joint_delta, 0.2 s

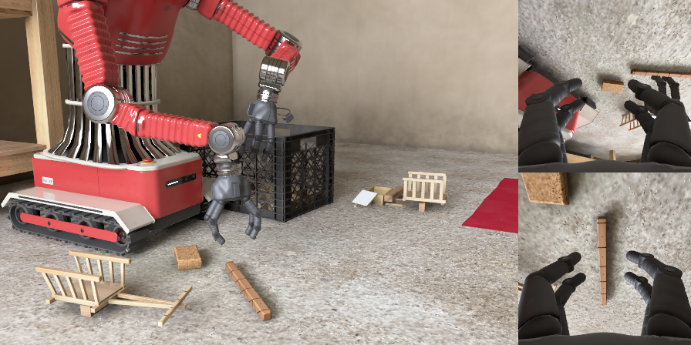R joints 45 5 -15 72 6 -78 -37, 593 -199 113, 8 0 -100, 65 76 5, 65, tips 18 -41 146, 18 39 146, -18 39 147, -18 -39 147. L joints 89 25 -88 95 -109 72 30, 518 16 275, -17 -22 -96, 78 -63 0, 66, tips 18 41 146, 18 -41 146, -18 -41 147, -18 40 146. Torso joints 7. Camera 1240 -1190 511, -49 85 -20, 86 50 -1

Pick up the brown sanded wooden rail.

R513494499447498540501502t500500500i500502500m500502500r500498500 L500500500500500500500501t500501500i500500500m500500500r500500500
